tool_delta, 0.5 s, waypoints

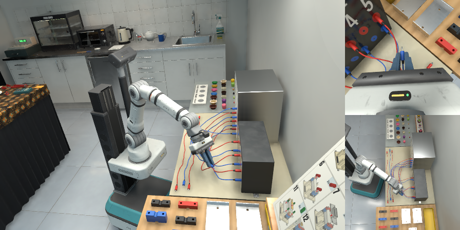R 93 797 915, 34 82 -45, -80 0 -61, 11. Base. Camera 909, -5 49 87, 99 11 0

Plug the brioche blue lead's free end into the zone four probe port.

R522463505525500465489
